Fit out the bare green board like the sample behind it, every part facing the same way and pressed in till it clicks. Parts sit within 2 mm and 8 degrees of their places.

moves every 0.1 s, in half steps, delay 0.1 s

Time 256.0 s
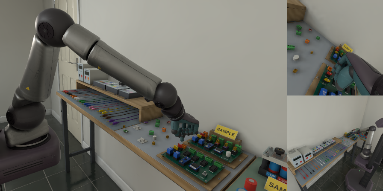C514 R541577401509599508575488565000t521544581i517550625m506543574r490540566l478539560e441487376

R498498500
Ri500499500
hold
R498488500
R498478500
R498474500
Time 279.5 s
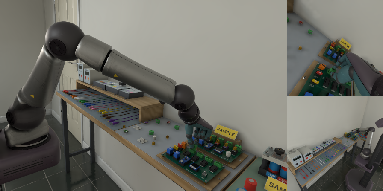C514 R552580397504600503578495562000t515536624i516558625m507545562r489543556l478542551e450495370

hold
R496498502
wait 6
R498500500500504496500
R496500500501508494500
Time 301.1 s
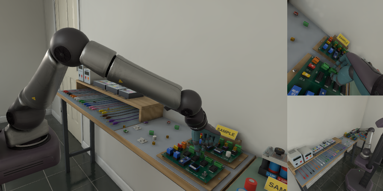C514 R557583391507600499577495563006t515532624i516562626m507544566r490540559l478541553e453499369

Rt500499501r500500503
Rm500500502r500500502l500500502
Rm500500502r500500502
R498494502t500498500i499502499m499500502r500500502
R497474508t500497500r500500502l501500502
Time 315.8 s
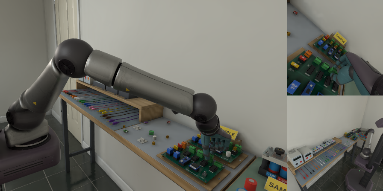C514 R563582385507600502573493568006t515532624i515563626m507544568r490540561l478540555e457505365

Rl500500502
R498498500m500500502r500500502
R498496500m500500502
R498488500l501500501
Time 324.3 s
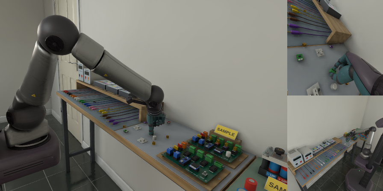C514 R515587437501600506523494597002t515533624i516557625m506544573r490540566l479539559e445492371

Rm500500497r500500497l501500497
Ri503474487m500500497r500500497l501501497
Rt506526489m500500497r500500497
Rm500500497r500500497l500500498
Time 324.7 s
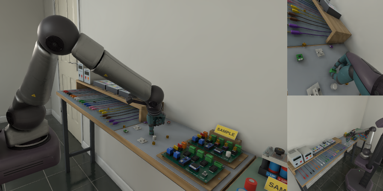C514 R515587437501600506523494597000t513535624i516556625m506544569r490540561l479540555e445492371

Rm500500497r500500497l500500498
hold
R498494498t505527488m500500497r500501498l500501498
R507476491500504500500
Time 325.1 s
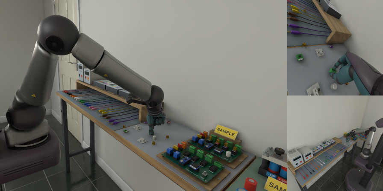C514 R515587437501600506523494597000t514535624i516556625m506544566r491540558l479540553e445492371

R518454476500508500500
R543434452500516500500t506527489m500501498r499501499l500501499
R563426428500522500500
R581440409498528500500
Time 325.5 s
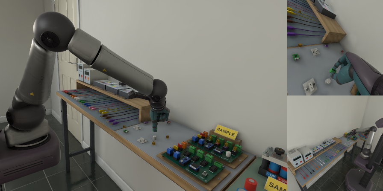C514 R520579431501600506529494596001t514535624i516556625m506545563r490541557l478541551e442490371

R591462396498534500500t505527488r500502499
R597482393498536500500
R599492389500536500500
R599496389500536500500
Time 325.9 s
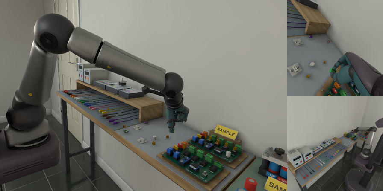C514 R536572413502600505547495588001t515535624i516556625m506545563r490543556l478542551e443491370

R599498389498536500500
R595498395498536498500
R590500398498534498500
R581508409498530498500
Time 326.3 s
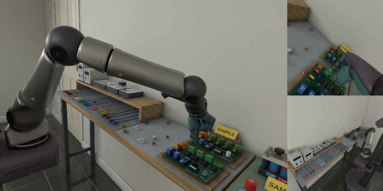C514 R554572394503600504565495576001t515535624i516556625m506545563r490543556l478542551e451498368

R570516422498526498500
R552526441498520498500
R536530457500516498500
R520528476
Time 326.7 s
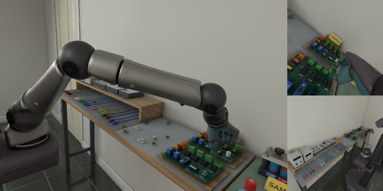C514 R566576381504600503576495565001t515535624i516556625m506545563r490543556l478542551e459506366

R509522487
R503512494498502500500
hold
hold
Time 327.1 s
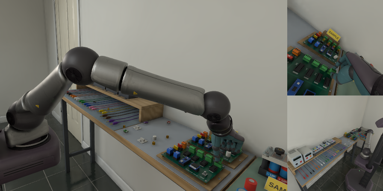C514 R569579378504600503578495563001t515535624i516556625m506545563r490543556l478542551e461510365

hold
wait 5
R498500502498504500500
R500500502498508498500
R500502502
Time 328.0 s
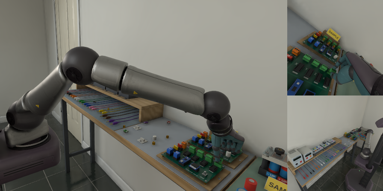C514 R569580378504600502578495562001t515535624i516556625m506545563r490543556l478542551e461510366

R498502502498504500500
R498502500
R498502502
R496504500
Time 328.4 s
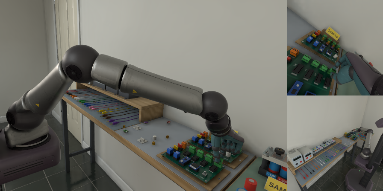C514 R569580379504600501580496560001t515535624i516556625m506545563r490543556l478542551e461509367

hold
R496504500
hold
hold
R498502500
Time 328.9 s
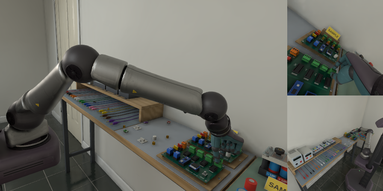C514 R569581378504600501580496560001t515535624i516556625m506545563r490543556l478542551e461509367

hold
hold
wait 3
R496506500
R496508500500500498500
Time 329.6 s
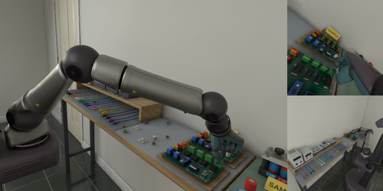C514 R569581378504600501580496560001t515535624i516556625m506545563r490543556l478542551e461509367

hold
R496508502
hold
R496508500
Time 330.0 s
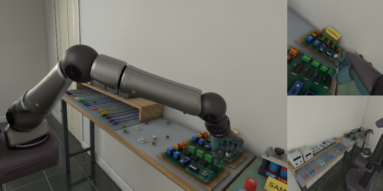C514 R569581378505600501580495559001t515535624i516556625m506545563r490543556l478542551e461509366

hold
R496510500
hold
R496512500
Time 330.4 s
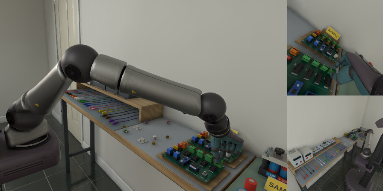C514 R569581378506600501580495559001t515535624i516556625m506545563r490543556l478542551e461509366

R496514500
R496518500
hold
hold
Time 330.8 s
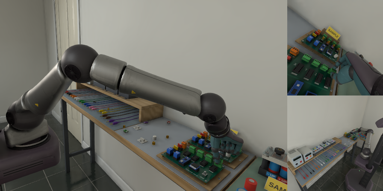C514 R569581378506600501580495559001t515535624i516556625m506545563r490543556l478542551e461509366

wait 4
R498506500
R498498500t504520492i504480491
R498498500t501507498i501493498
R498498502t500499500i500501500
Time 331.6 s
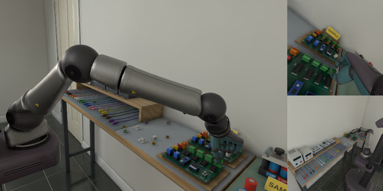C514 R569581378505600501580495559001t515535624i516556625m506545563r490543556l478542551e461509366

Rt500497500i500503500
Ri500503500
hold
Rt500499500
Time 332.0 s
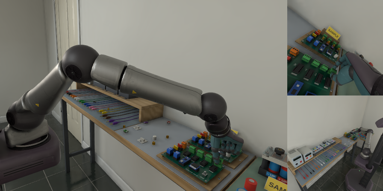C514 R569581379505600501580495560006t515532624i516560625m506545563r490543556l478542551e461509366

Ri499502500m500499505r500500503l500500503
Rm500499504r500499504l500499503
Rm500499507r500498507l501498506
Rm500500504r500499504l500499503
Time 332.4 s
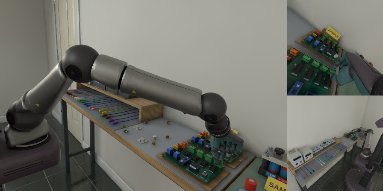C514 R569581379505600501580495560007t515531624i515562626m506544567r490542559l478541554e461509366

Rm500501504r500501503l500500503
R498496500m500500502r500500502l500500502
R498488500m500500502
R498480500m500500502
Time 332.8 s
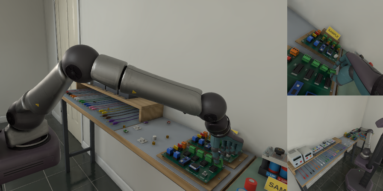C514 R569581379505600501580495560007t515531624i515562626m507544571r490541564l478540558e461509366

R498476500m500500502r500499501l500500501
R498478500t500503501i501494500m500500502r500499502l501499501
R498484500500494502500
R498490500502488504500t500504500i501494500
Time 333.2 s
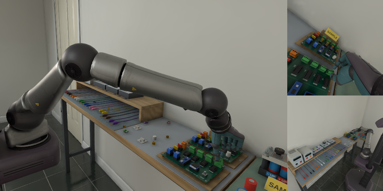C514 R569578379505600501580495560004t515532624i516559626m507544574r490540566l479539559e460508367

R498496500502488504500t500506500i501494500
R500498500500490502500i501494500
R498498502500494502500t500505500
Rt500505500i500497499
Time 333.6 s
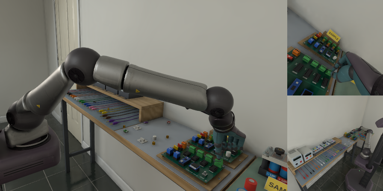C514 R569577378503600502576497565000t515538625i517553626m507544574r490540566l479539559e462510367

Rt500503499i500497499
Rt500506498i500496498m500500498r500500498l500500499
Rt500504499i500499500
Ri500499500
Rm499500500r500501500
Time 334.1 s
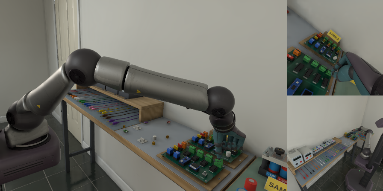C514 R569577379502600502575497566000t515538625i517549625m507544573r490540565l479539559e463511367

Rt501507498i501496499
Ri501495498m500500498r500501498l500501498
Rm501500497
R498500500t500504499i500497499r500500498
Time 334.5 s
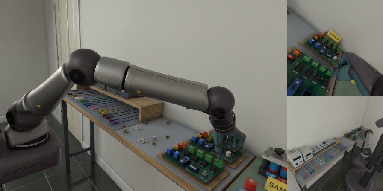C514 R569577379502600502576497565000t515540625i517550625m506544571r490541563l479539557e463511367

R496504500t500502499i500502500m500500501r500499500l500500501
Rt500502499m500500503r500499502
R496504500l500499502
R498502500t501504499i500501500m500500502r500500502
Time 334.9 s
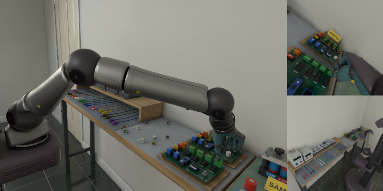C514 R569578378502600502576497565000t514538625i517550625m507544572r490540564l478540558e463511366

R498506500
R498510500
R496514500
R496520500500500502500
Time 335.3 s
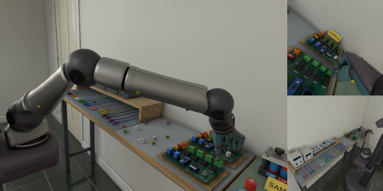C514 R569578378502600502576497565000t515539625i517550625m507544573r490540565l478539559e463511366

R496528500i499500500
R496532500
R496538500t500506498i501493497
Rt501506499m500500498r500501498l501501498
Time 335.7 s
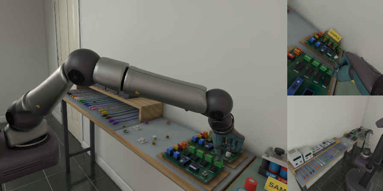C514 R568579378503600502576497565000t514540624i517551626m507544573r490540565l478539559e463511366

Rt501506499m500500497r500500497
Rm500500497l501501498
Rm500500497r499501498l500500498
hold
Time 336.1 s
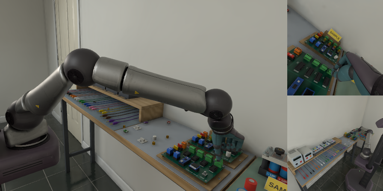C514 R568579378503600501576497565000t514540624i517551625m507544570r491540562l479540556e463511366

R498538500r500501499l500500499
R498540500r500500499
R496544498
R496548498501498506500
R496550498
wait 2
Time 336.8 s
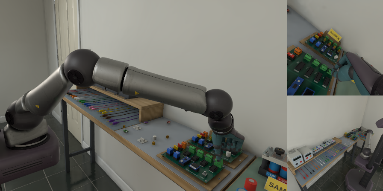C514 R568579378503600502576497565000t514540624i517551625m507544569r490541561l479540555e463512366

R500530500500500504500
R502512502500500502500
R502508502
R500508500
hold
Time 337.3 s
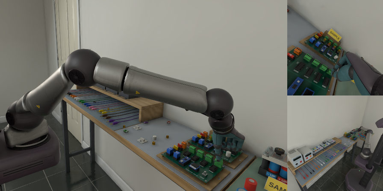C514 R568578378502600501576497565000t515539625i517549625m507544569r490541561l479540555e463511367

R496508498
hold
hold
R500508502
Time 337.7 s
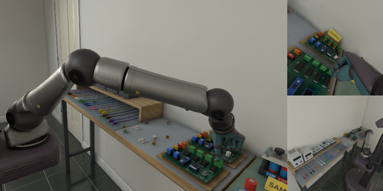C514 R568578378502600502576497565000t515538625i517549625m507544569r490541561l479540555e463511366

R502508504
hold
R500508502500502500500
R498510500500510500500
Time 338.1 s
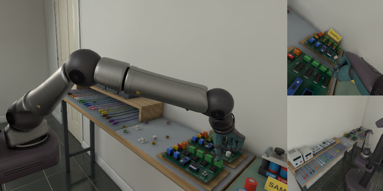C514 R569578379502600502576497565000t515538625i517548624m507544569r490541561l479540555e463511367

R496510498500516500500
R496510498500516500500
R496508498500506500500
R498508500500484500500
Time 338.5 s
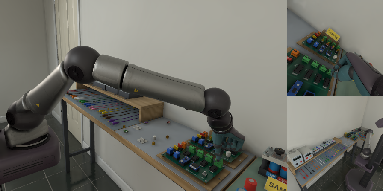C514 R569578378502600501580497560000t514538625i517548625m507544569r490541561l479540555e462509367

R498508500500466500500
R498510500500468500500
hold
R496508500500504500500t500504499i499503501m500500501r500500501l500500501
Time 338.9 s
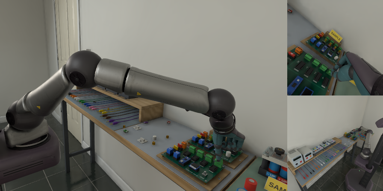C514 R569578379502600502572497570000t515538625i517548624m507544569r490541561l479540555e464513366

R496510502500516502500m500500503r500500503l500500502
R496510502500516502500i500502501m500500504r500499504l500499503
R498508500t501506498i501496499r500499502
R500508498t501506498i501494498m500500499r500500499l501500500
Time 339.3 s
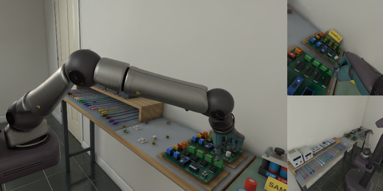C514 R568578379502600501575498566000t514540625i517552626m507544571r490541564l478539557e463511366

R502508496m500500497l501501498
Ri501491497r500501498
Rm500500498r500501498l500501498
R498508498
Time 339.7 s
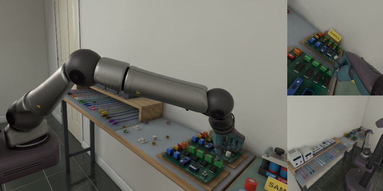C514 R569578378502600502576498565000t515540625i517551626m507544570r490541563l479540556e463511367

R498508500
Rm500500499r500500499
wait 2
R498506500
R500504500500500498500
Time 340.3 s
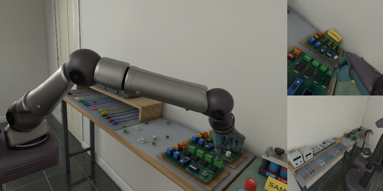C514 R569578379502600501576498565000t515540625i517550625m507544568r490541561l479540555e463511367

hold
hold
R498508498
R498512498
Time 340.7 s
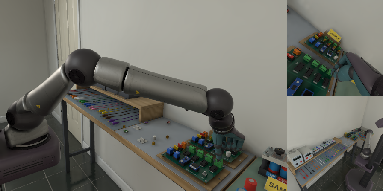C514 R569578379503600501576497565000t515539625i517550625m507544568r490541561l479540555e463511366

R496516498500500502500
R496522498
R496528498
R496532498
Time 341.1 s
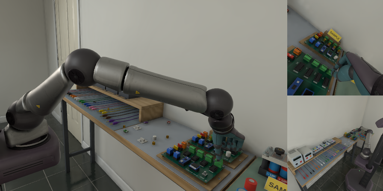C514 R569578379503600502576497565000t515540625i517550625m507544568r490541561l479540555e463511366

R496538498500500504500
R496540498
R496542498
hold
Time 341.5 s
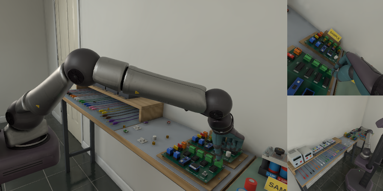C514 R568579378503600501576497565000t515541624i517551626m507544568r490541561l479540555e463511366

hold
hold
R498544498
R496548498
R496550498501498506500
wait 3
